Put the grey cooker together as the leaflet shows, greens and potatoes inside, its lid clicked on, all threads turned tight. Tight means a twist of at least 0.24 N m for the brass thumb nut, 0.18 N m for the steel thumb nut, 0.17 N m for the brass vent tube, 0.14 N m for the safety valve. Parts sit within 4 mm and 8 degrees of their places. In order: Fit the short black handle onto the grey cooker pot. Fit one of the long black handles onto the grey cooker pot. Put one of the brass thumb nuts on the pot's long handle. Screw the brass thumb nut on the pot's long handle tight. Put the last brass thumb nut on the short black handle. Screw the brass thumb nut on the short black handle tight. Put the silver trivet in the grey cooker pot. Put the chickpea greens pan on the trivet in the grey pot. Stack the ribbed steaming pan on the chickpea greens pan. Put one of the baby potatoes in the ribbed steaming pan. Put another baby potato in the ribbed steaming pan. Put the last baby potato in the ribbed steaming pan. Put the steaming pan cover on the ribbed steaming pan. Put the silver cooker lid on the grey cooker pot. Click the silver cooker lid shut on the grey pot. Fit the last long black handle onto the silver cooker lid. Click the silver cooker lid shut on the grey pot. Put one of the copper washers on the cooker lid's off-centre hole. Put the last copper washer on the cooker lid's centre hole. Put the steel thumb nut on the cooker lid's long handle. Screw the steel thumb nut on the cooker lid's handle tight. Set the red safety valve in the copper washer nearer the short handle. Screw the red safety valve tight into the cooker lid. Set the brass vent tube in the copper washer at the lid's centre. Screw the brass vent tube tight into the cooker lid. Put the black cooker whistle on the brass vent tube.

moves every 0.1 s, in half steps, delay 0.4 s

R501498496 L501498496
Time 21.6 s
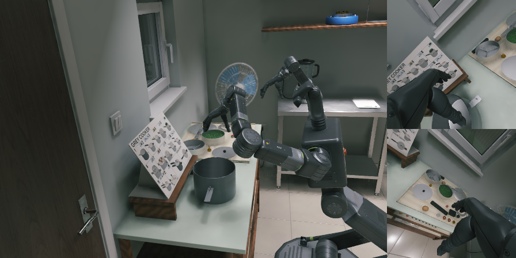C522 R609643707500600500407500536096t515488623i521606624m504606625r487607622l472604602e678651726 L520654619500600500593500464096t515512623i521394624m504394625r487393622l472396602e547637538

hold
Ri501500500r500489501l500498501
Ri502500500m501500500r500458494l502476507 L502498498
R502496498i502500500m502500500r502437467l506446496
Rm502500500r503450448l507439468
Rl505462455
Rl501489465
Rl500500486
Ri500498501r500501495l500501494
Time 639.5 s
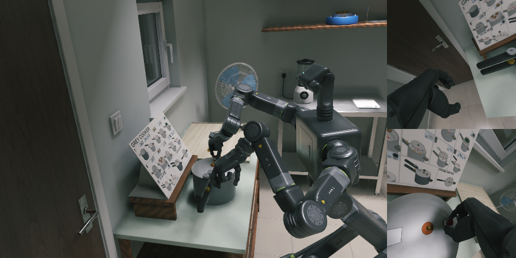C522 R516682598499600500444499583007t518532624i516564625m507545563r490543556l478542551e558619651 L521652490501600500600499505045t515483624i524424625m506423626r490459566l479461560e575655440

R503498505500544498500t500501500i499501500
R503498505500514500500t501500500i499501500
R505498505500504500500t501500500i500502500
Rt500500499i500503500
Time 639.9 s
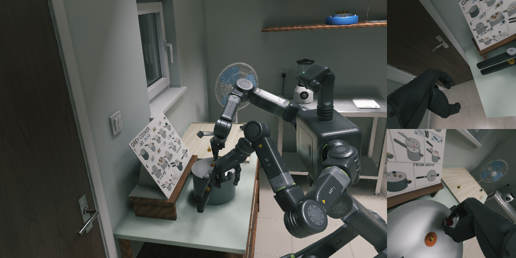C522 R516682598499600500490500599008t518532624i518564625m507545563r490543556l478542551e556610639 L521652490501600500600500505045t515483624i524424625m506423626r490459566l479461560e575655440

Rt500498499i500504500
Rt497495499i499504500m500499505r500500503l500499501
Rt496494500m499500506r500499504l501498505
Rt497496500m499500506r500498507l500499504
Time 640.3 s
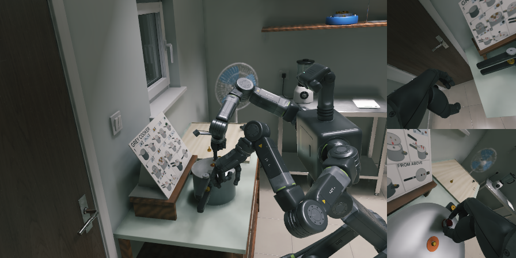C522 R516681599499600500502500600012t519528625i516566625m507545563r490543556l478542551e555608635 L521652490500600500600500505045t515483624i524424625m506423626r490459566l479461560e575655440

Rm500500505l500499503
Rm500499504r500501503l500500502
Rt500500501m500499504r500500502
Rm500500502r500500502l501500502
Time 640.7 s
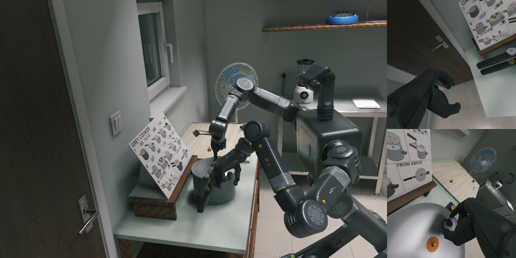C522 R516681599500600500502500600019t516523624i515570625m506545568r490542560l479540554e555608635 L521652490501600500600499505045t515483624i524424625m506423626r490459566l479461560e575655440

hold
Rm500500501l500500502
R502498502500486500500r500499501
R502498502498448500500l500500501
R502498502498410500500e526486548
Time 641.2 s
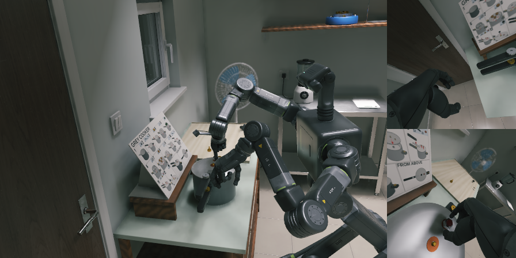C522 R516681599500600500502500600020t515522625i515571625m506544574r490541565l478540557e555608635 L521652490501600500600499505045t515483624i524424625m506423626r490459566l479461560e575655440

R504498503500392500500
R504498503500388500500
R502498502500390500500e547504585
R502498502498390500500
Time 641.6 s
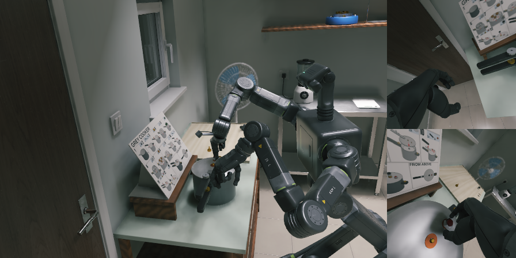C522 R516682599500600500478500598020t515522625i515571625m506543574r490540566l478540559e556608637 L521652490501600500600499505045t515483624i524424625m506423626r490459566l479461560e575655440

R502498500498390500500e558526595
R502498500498392502500
R502498500498396502500
R502498502498402500500e548534561
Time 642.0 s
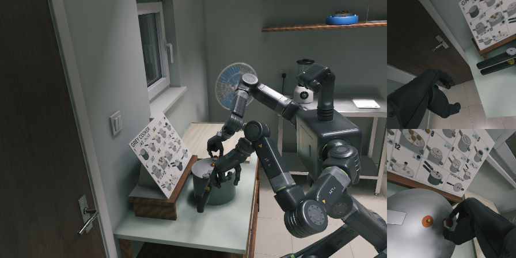C522 R516682599501600501415500553020t515522625i515571625m506543574r490540566l478539559e564607652 L521652490501600500600500505045t515483624i524424625m506423626r490459566l479461560e575655440

R500496502498410500500
R500496500498420502500
R500498500498424502500
R500498500498422500500e494564517
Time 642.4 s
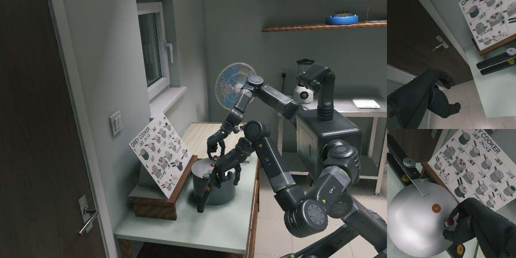C522 R516682599500600501402501480020t515522625i515571625m506543574r490540566l478539559e575614670 L521652490500600500600500505045t515483624i524424625m506423626r490459566l479461560e575655440

R500498500498420500500e482580512
R502500502500418500500e472580498 Le500498500
R502498502500408500500
R502498500500408500500
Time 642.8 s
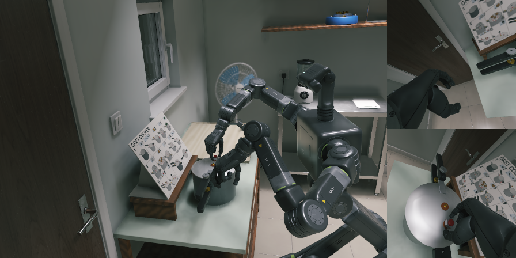C522 R516681599500600501429500430020t515522625i515571625m506543574r490540566l478539559e580620677 L521652490501600500600500505045t515483624i524424625m506423626r490459566l479461560e575655440

R502498498498440500500
R502498498498476500500
hold
hold
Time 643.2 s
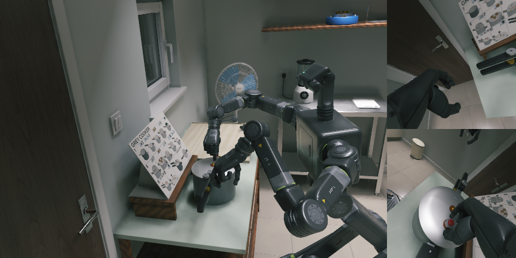C522 R516681599500600500482500402020t515522625i515571625m506543574r490540566l478539559e575634676 L521652490501600499600499505045t515483624i524424625m506423626r490459566l479461560e575655440

hold
hold
hold
hold
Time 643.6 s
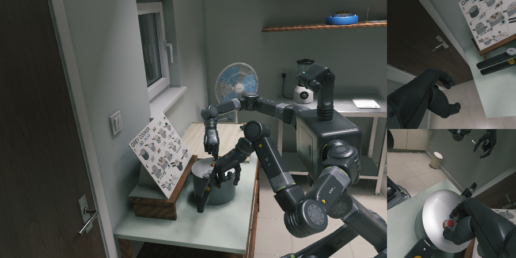C522 R516681599500600499500499400020t515522625i515571625m506543574r490540566l478539559e571637673 L521652490500600500600500505045t515483624i524424625m506423626r490459566l479461560e575655440

hold
R502498500502504502500t500505500i500497500
R500500500502506500500t500506500i500495500
R500500500500506500500t500506500
Rt500504500i500495500
Rt500505499i500496499
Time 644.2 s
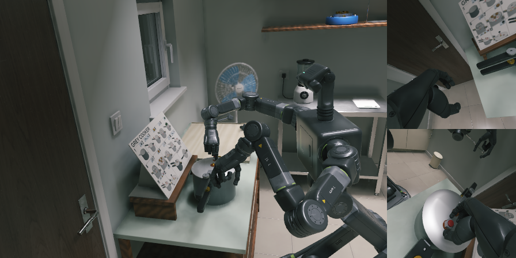C522 R516681599500600500500500400019t515522625i515571625m506543574r490540566l478539559e571636673 L521652490501600500600499505045t515483624i524424625m506423626r490459566l479461560e575655440

Rt501513496i502488497m500500498r500501498l501500499
Rt502523492i503480493m500500497r500500497l501500497
R502498500500506500500t502522492i503479492m500500497r500500497
R502498500500542500500m500500497r500500497l501500498
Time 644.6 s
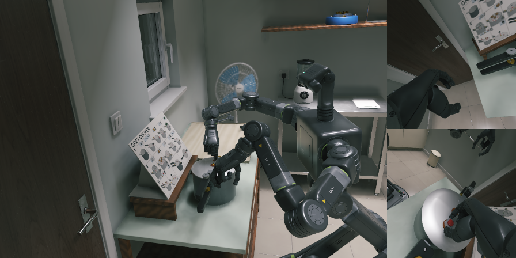C522 R515682599500600500497500400011t516529625i515565625m506543574r490540566l478539559e571636674 L521652490501600500600499505045t515483624i524424625m506423626r490459566l479461560e575655440

R502498500502580500500t501519494i503482494m500500497r500500497l501501498e540472530
R502496500500594502500t501518494i503483494m500500497r500500497l500500498
R502496500500588502500i503484495m500500497r500500497l500500498
R502498500500584500500t502515496i502486496m500500497r500501497l500500498e516466504
R500498500500582500500t502513496i502487496m500500497l500501498
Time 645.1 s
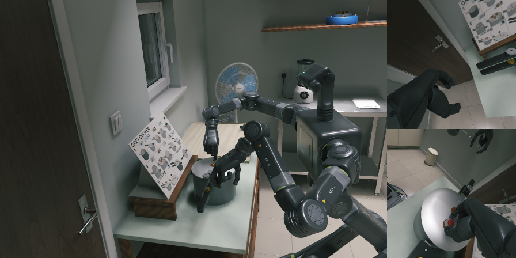C522 R515682599500600500486500401007t516531624i515563625m507544571r490540563l479540556e573636675 L521652490501600500600499505045t515483624i524424625m506423626r490459566l479461560e575655440

R500498500500582500500i501488496m500500497r500501498l500501498e492464485
R502498500500586500500t502512497i501489497m500500497r500501498
R502498500500594500500m500501498l500501499
R500498500500602500500i501488496r500501499l500501499e449464443
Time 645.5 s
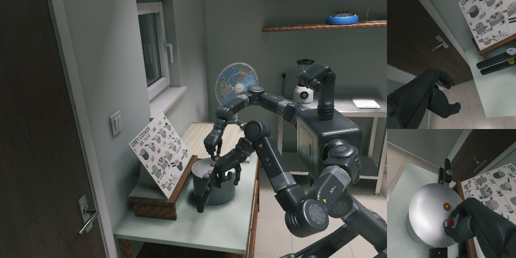C522 R515682599500600500430500428008t515531624i516564625m507544567r490540559l479540554e579629679 L521652490501600500600499505045t515483624i524424625m506423626r490459566l479461560e576655440

R500498500500608500500t501511497i501488497m500501499r500501499
R500498502502612500500t501511497i502490497r499501499
R500498502502610500500t501511497r499501499e438478409
R500498502502612500500t500510497i501492498
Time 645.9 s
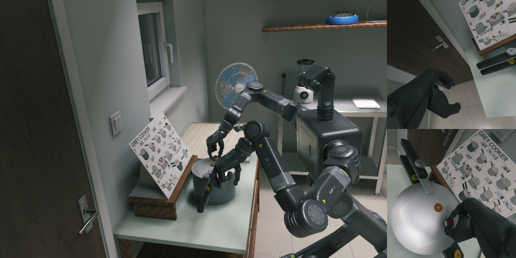C522 R515682599500600500402500482008t516531624i515564625m507544563r490541557l478541552e575623674 L521652490501600500600500505045t515483624i524424625m506423626r490459566l479461560e575655440

R502498502500612500500t501511497i501491498r500501500e454480407
R502498502500612500500t502513496i501490497e468464407
R503498505500612498500e480456408
R504496503500596498500t501508498i500494498e488466426
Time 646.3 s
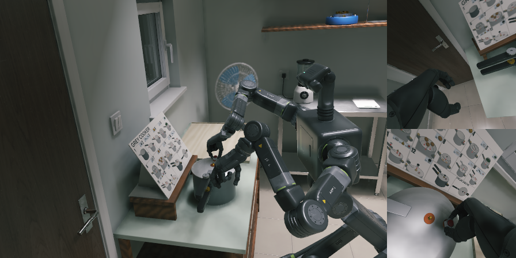C522 R515682598500600500417500555009t515530625i516563625m507545562r490542556l478542551e563617658 L521652490501600500600499505045t515483624i524424625m506423626r490459566l479461560e575655440

R502496502500558500500t500501500i500499500
R502496502500516500500t499499500i500501500
R504496503500480500500t500498500i501501500
R504498503498448500500t500498500i500502500
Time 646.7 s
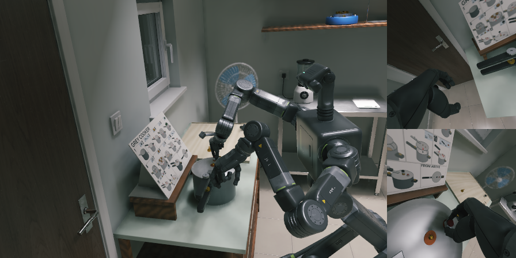C522 R515682599500600500481500598009t515530624i516563625m507545562r490543556l478542551e556611639 L521652490500600500600500505045t515483624i524424625m506423626r490459566l479461560e575655440

R502498502498414500500t500498500i500503500e524484544
R502498502498390500500t500495500i499505500m500499503r500498502l500499502
R502498500500378500500m500499506r500499503l500499503
R502498500500376500500r500498507l501498506e550508596
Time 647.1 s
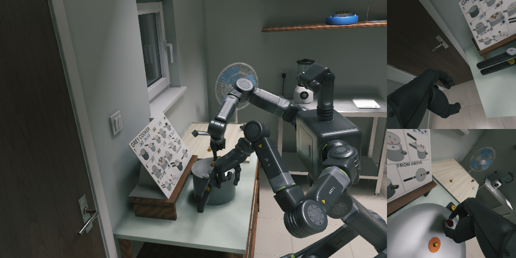C522 R515682599500600500500500600012t514528625i516565625m507545562r490543556l478542551e555609635 L521652490501600500600499505045t515483624i524424625m506423626r490459566l479461560e575655440

R502498500498378500500m500500506r500500505l501499504
R504498501498380502500m499500506r500500502l500500503e563528599
R504498501498386502500r500500502l500500502
R504498501498394502500
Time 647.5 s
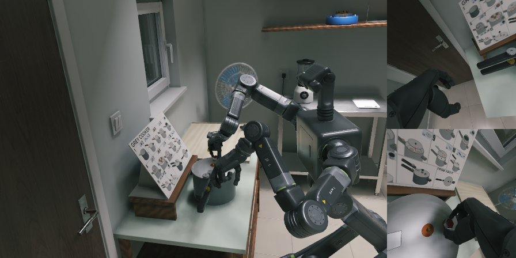C522 R515682599501600500434500576018t514523625i515570625m507544565r490542558l478541553e562607648 L521652490500600500600500505045t515483624i524424625m506423626r490459566l479461560e575655440

R502498502498406500500t501500500m500500502r500500502e543536556
R500498502498418500500r500500502l501500501
R500498500498424500500
R502498500498424500500r500499501e505544521
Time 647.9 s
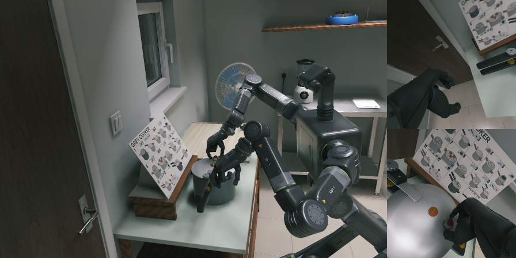C522 R515682598501600501400501501020t514522625i515571625m506544573r490541563l478540557e573612667 L521652490501600500600499505045t515483624i524424625m506423626r490459566l479461560e575655440

R500496500498424502500r500499501l500499501e494566517
R502498500498422502500e482582512
R502500502498416500500e470584496
R502498502500406500500e455570476
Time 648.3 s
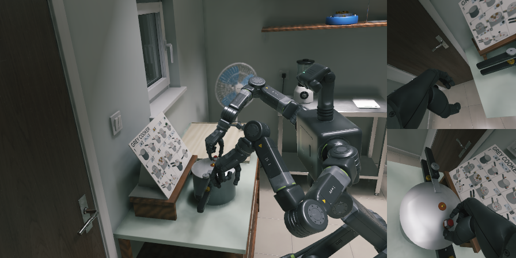C522 R516682599501600501418501443020t515522625i515571625m506543574r490541565l479540559e579618676 L521652490501600500600499505045t515483624i524424625m506423626r490459566l479461560e575655440

R502498500498412500500
R502496498498446502500
hold
hold
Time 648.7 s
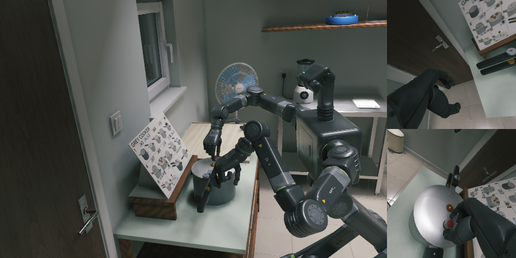C522 R515682599500600500460500408020t515522625i515571625m506543574r490540566l479539560e576633677 L521652490500600500600500505045t515483624i524424625m506423626r490459566l479461560e575655440

hold
hold
hold
hold
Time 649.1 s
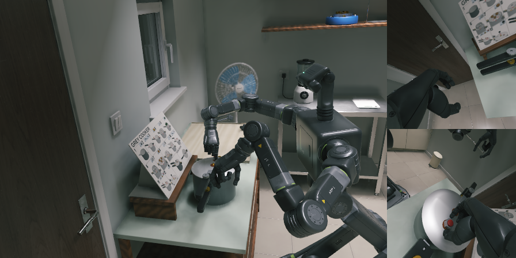C522 R515682599500600499500499400020t515522625i515571625m506543574r490540566l479539560e570639673 L521652490501600500600499505045t515483624i524424625m506423626r490459566l479461560e575655440

hold
hold
R504498501500498500500t500505500i500496500
R502500500t500506500
R502500500i500495500
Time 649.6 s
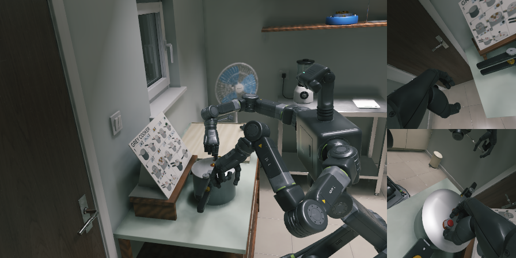C522 R515682599500600500500500400020t515522625i515571625m506543574r490540566l478539560e570639673 L521652490501600500600499505045t515483624i524424625m506423626r490459566l479461560e575655440

Rt500504500i500495500
Rt500504499i500496499
Rt501513497i502488497m500500498r500500498l500501498
Rt502522493i503480493m500500497r500500497l501500497
R502498500500506500500t502527490i504475490m500500497r500500497l501501497
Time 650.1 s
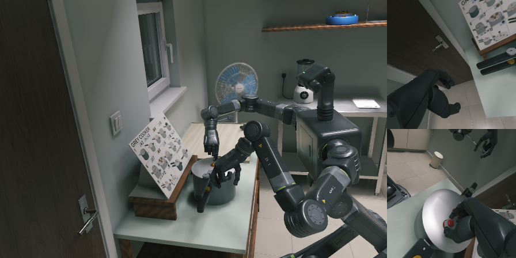C522 R516682599500600500501500400012t515528625i515567625m506543574r490540566l479539560e570639673 L521652490501600500600499505045t515483624i524424625m506423626r490459566l479461560e575655440

R502498500502542500500t502525491i504477491m500500497r500500497l501501497
R502498500502580500500t502522492i503479492m500500497r500500497e540476532
R502498500500594500500t502519494i503482494m500500497r500500497l500500498e542464530
R502498500498592500500t502517494i502483494m500500497r500500497l500500498
R500498500500588500500t502514496i502486496m500500497l500500498
